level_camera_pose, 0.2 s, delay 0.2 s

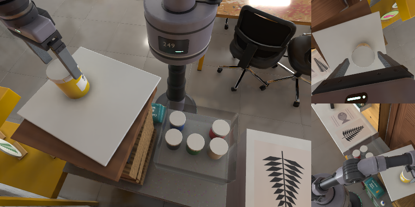R -280 360 326, 0 100 0, -86 0 51, 103. Camera 1841, -6 87 48, 100 7 0
R430590331500600500414500551103

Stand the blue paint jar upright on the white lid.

R442585332501600494408504539103
